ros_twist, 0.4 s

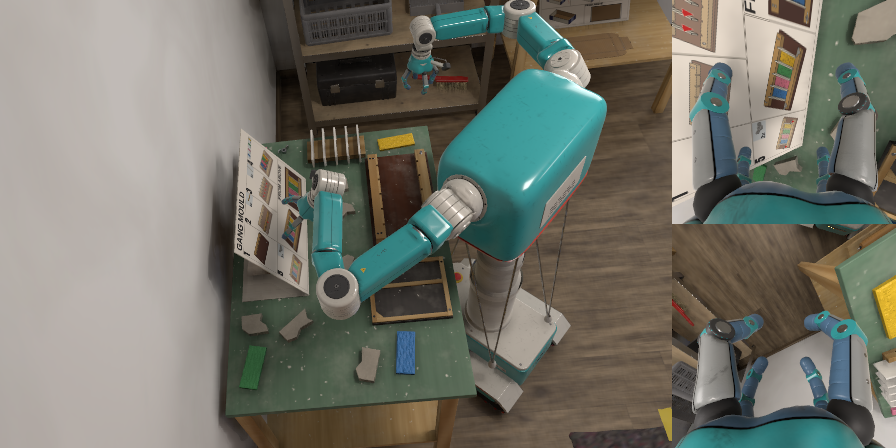R 509 -245 75, 3 2 -100, 55 84 3, 62, tips 0 -38 124, 37 0 123, 0 38 123, -37 0 123. L 400 425 145, 42 18 -89, 4 -98 -18, 126, tips 0 73 123, 73 0 123, 0 -73 123, -73 0 123. Base. Camera -408 984 1509, 44 -36 -82, -75 -66 -11

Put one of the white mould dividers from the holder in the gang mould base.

right_twist: {linear: {x: -0.002, y: 0.002, z: 0.002}, angular: {x: 0.00, y: 0.00, z: 0.00}}
right_gripper: {position: 0.063}
right_thumb: {thumb_x: 0.000, thumb_y: 0.000, thumb_z: 0.000}
right_index: {index_x: 0.000, index_y: 0.000, index_z: 0.000}
right_middle: {middle_x: 0.000, middle_y: 0.000, middle_z: 0.000}
right_ring: {ring_x: 0.000, ring_y: 0.000, ring_z: 0.000}
left_twist: {linear: {x: -0.002, y: 0.000, z: 0.001}, angular: {x: 0.00, y: 0.00, z: 0.00}}
left_gripper: {position: 0.126}
left_thumb: {thumb_x: 0.000, thumb_y: 0.000, thumb_z: 0.000}
left_index: {index_x: 0.000, index_y: 0.000, index_z: 0.000}
left_middle: {middle_x: 0.000, middle_y: 0.000, middle_z: 0.000}
left_ring: {ring_x: 0.000, ring_y: 0.000, ring_z: 0.000}
cmd_vel: {linear: {x: -0.004, y: -0.011}, angular: {z: 0.208}}
